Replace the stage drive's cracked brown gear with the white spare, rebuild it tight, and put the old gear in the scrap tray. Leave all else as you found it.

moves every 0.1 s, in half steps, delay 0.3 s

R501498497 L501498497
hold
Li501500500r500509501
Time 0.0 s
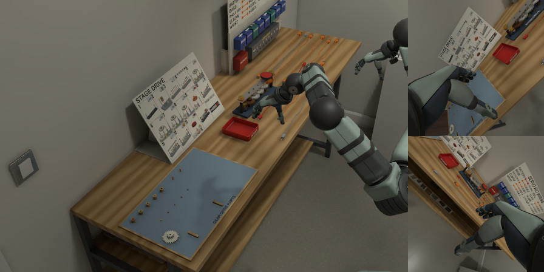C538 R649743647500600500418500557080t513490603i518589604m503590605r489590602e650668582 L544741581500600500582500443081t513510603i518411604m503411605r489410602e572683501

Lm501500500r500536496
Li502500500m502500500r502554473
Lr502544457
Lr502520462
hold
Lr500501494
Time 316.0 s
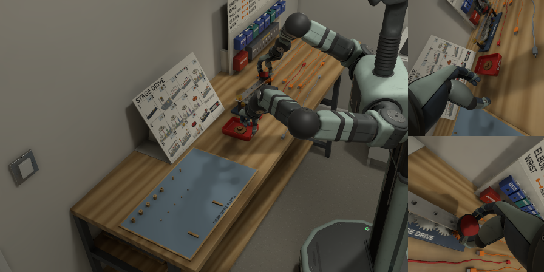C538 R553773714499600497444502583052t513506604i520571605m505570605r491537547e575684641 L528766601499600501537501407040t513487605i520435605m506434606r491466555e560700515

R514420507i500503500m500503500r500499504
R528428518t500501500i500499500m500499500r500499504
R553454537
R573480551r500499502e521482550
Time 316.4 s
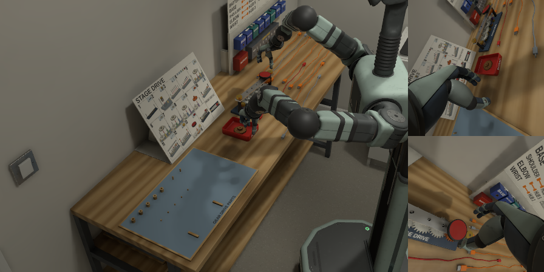C538 R554759714499600497444502583067t513500604i520579605m505579606r491535551e580676638 L528766601499600501537501407040t513487605i520435605m506434606r491466555e560700515

R577494554
R563498543
R535498523
R514498507
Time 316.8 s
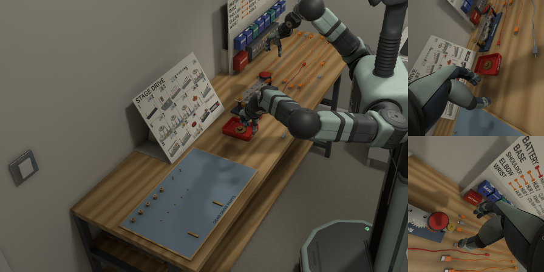C538 R566751722499600497444502583065t513501604i520578605m505578606r491534555e587669644 L528766601499600501537501407040t513487605i520435605m506434606r491466555e560700515

hold
hold
hold
hold
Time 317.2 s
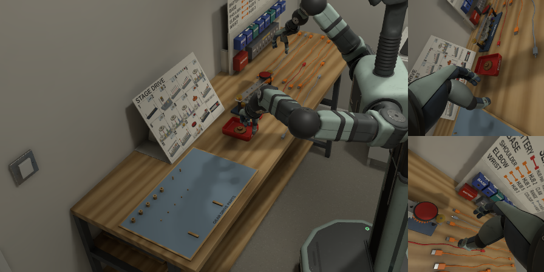C538 R572751727499600497444502583065t513501604i520578605m505578606r491534555e590667651 L528766601499600501537501407040t513487605i520435605m506434606r491466555e560700515

hold
hold
hold
hold
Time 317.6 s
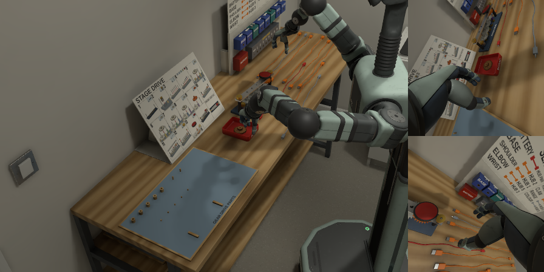C538 R572751727499600497444502583065t513501604i520578605m505578606r491534555e590667651 L528766601499600501537501407040t513487605i520435605m506434606r491466555e560700515

hold
hold
hold
hold
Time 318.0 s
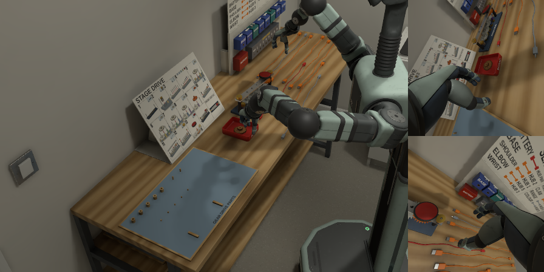C538 R572751727499600497444502583065t513501604i520578605m505578606r491534555e590667651 L528766601499600501537501407040t513487605i520435605m506434606r491466555e560700515

hold
hold
hold
hold
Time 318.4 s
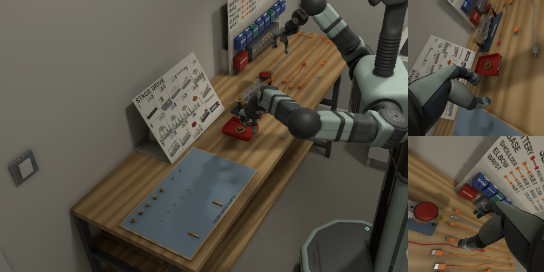C538 R572751727499600497444502583065t513501604i520578605m505578606r491534555e590667651 L528766601499600501537501407040t513487605i520435605m506434606r491466555e560700515

done
